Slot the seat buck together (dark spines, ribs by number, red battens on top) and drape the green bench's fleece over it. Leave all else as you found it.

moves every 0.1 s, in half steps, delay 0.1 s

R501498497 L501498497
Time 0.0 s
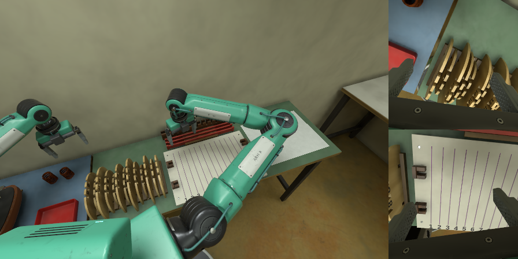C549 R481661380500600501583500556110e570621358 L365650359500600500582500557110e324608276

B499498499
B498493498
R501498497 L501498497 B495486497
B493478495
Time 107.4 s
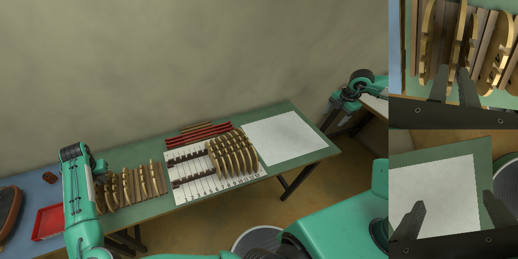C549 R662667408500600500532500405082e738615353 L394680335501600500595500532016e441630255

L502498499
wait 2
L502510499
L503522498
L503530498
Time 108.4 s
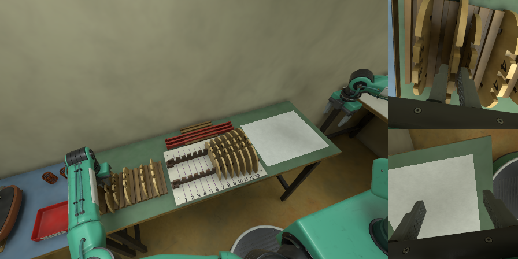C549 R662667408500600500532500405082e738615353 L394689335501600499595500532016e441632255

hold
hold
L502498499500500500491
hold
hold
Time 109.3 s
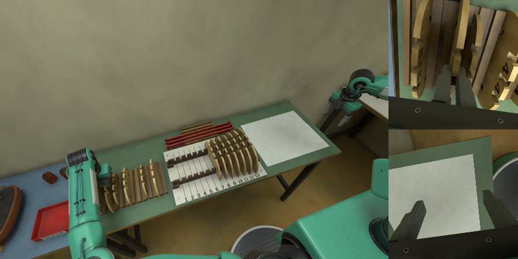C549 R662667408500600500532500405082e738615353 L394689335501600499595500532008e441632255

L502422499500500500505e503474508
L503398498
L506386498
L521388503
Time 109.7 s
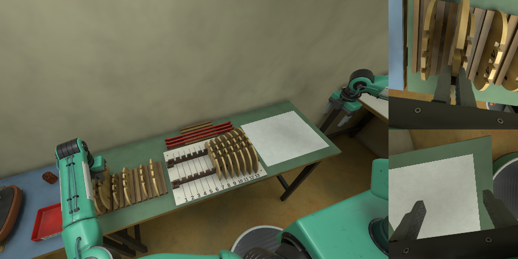C549 R662667408500600500532500405082e738615353 L394673335501600500595499532008e441628256

L544398511
L571424519
L595458525e502486499
L607486529500500500500e501492497
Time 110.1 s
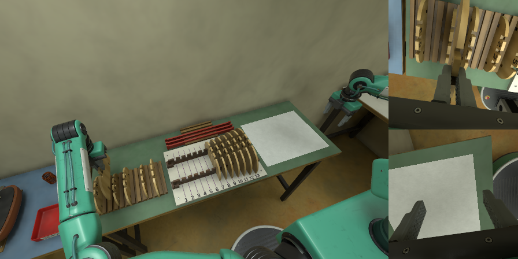C549 R662667408500600500532500405082e738615353 L405655339500600500595500532008e442624257

L611504531e501496502
L611512531
L611516531
L612516533
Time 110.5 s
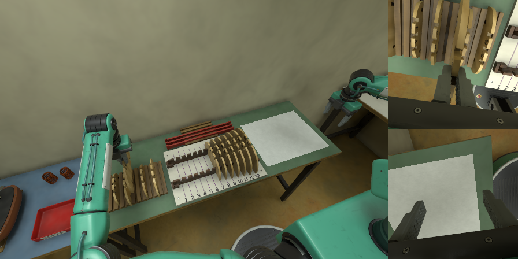C549 R662667408500600500532500405082e738616353 L427655345500600499595500532008e442623256

L613516532
L613514532e504490534
L611516531e505484540
L611516531
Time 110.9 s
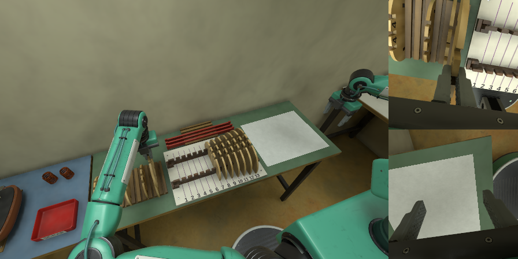C549 R662667408500600500532500405082e738615353 L450659353500600499595500532008e442622261

L611516531
L611516531
L611514531e515486565
L611514531e518482565
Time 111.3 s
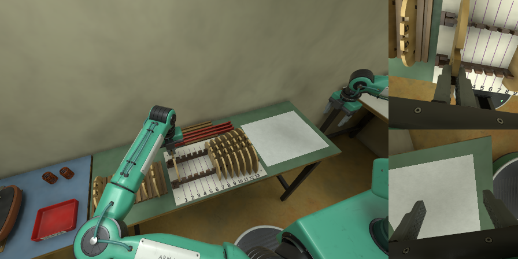C549 R662667408500600500532500405082e738615353 L473663360500600499595500532008e443620271

L611512531e522482572
L607514529e525484572
L604514529
L586514524
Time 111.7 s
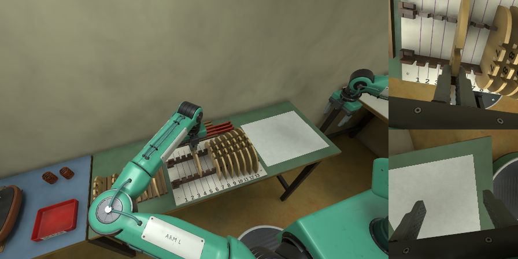C549 R662667408500600500532500405082e738615353 L495666367500600499595500532008e448616285

L564516517
L538522510
L517526503
L504522499
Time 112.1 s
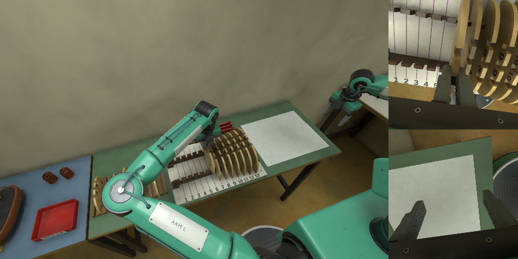C549 R662667408500600500532500405082e738615353 L507670371500600499595500532008e452616296

L501512497
hold
hold
hold
hold
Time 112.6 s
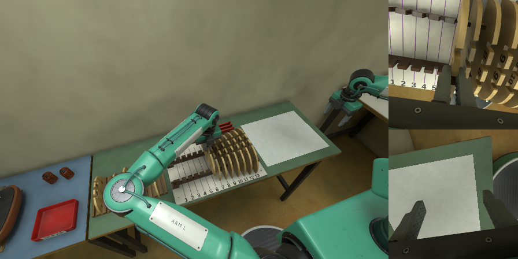C549 R662667408500600500532500405082e738615353 L508673371500600499595500532008e452617296

hold
L496498498
hold
L498498497
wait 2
L501508497
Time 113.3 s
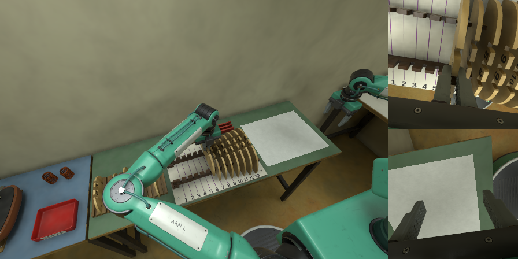C549 R662667408500600500532500405082e738615353 L507673370500600499595500532008e452617296

L501518497
L501528497
L499530498
L501530497e501508504
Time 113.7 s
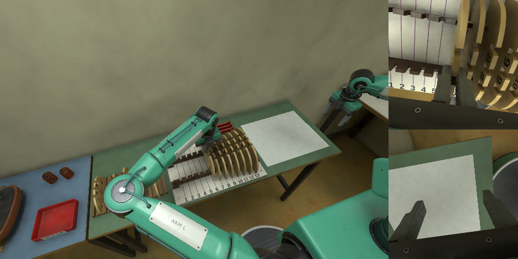C549 R662667408500600500532500405082e738615353 L507677370500600499595500532008e452619296

L501530497
L501530497
L499530498
L498528497
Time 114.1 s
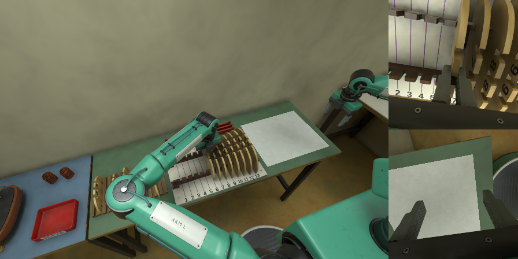C549 R662667408500600500532500405082e738615353 L507684370500600499595500532008e451621297

L498522497
L501512497
L501504497
hold
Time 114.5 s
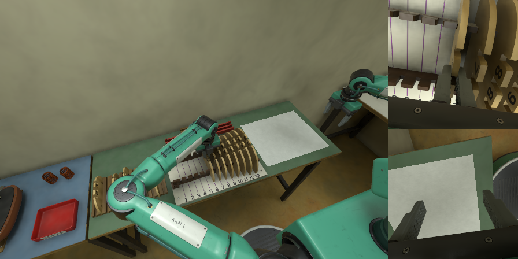C549 R662667408500600500532500405082e738615353 L507688370500600500595500532008e451623297

hold
hold
L499500498500500500510
L499500498500500500508
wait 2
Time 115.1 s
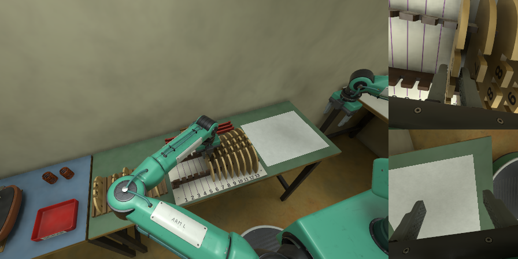C549 R662667408500600500532500405082e738615353 L507688370500600499595500532016e451623297

L501496497
L501482497
L499464498
L499436498
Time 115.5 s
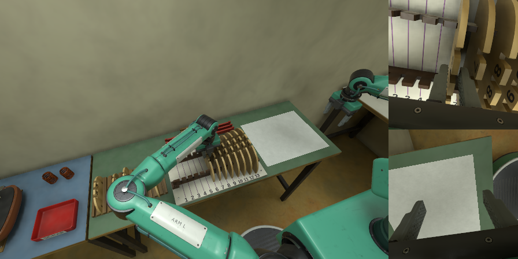C549 R662667408500600500532500405082e738615353 L507686370500600499595500532016e451623297

L496414498e505460494
L483398492
L462402487
L431432477
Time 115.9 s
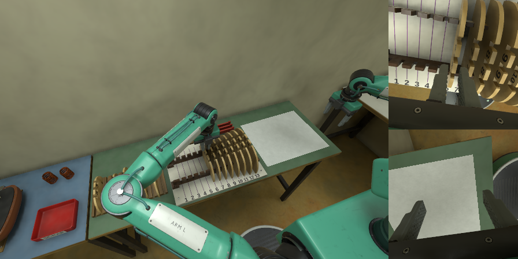C549 R662668408500600500532500405082e738615353 L505668370500600500595500532016e451616295

L406468472
L392502469e472520434
L391520468e475522435
L393530466e478526435
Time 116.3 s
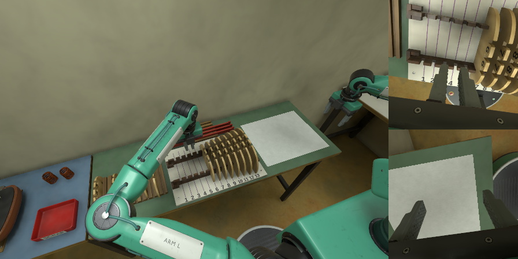C549 R662667408500600500532500405082e738615353 L486663364501600499595499532016e447617282

L394532468e482528442
L392532469e486528447
L394532468e489524452
L397530469
